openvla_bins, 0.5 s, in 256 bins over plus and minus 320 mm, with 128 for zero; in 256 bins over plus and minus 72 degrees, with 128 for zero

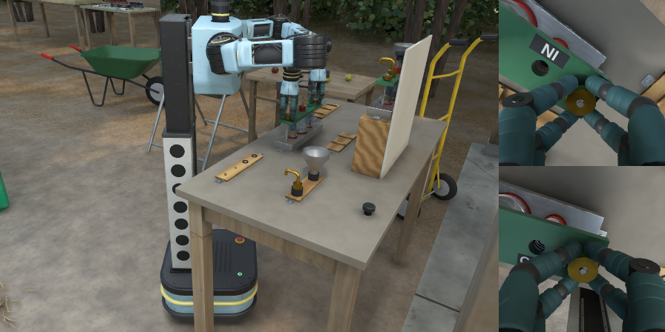R 146 -194 1493, -2 89 46, -25 44 -86, 1, tips 18 -8 131, 19 10 131, -19 14 131, -19 -11 132. L 276 -282 1674, -2 89 46, -4 -46 89, 6, tips 18 11 131, 19 -11 131, -19 -10 131, -19 9 131. Base. Camera 1481, 3 -89 -46

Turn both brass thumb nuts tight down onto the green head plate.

128 128 128 126 222 176 0 128 131 126 128 123 125 128 121 125 128 134 125 128 128 128 125 221 176 0 128 124 126 128 135 125 128 134 125 128 123 125 128 128 128
